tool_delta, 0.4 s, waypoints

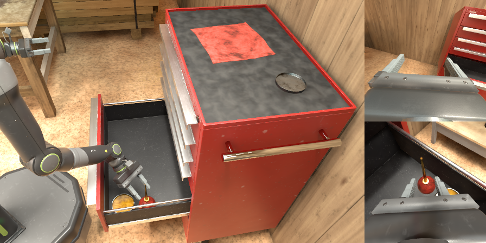R -119 1037 579, 59 71 -40, -56 0 -83, 50. L -629 772 1213, 91 7 40, 41 -7 -91, 110. Camera 1150, 3 73 69, 100 -4 0

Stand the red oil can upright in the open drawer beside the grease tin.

R547499401500500500500 L500500500
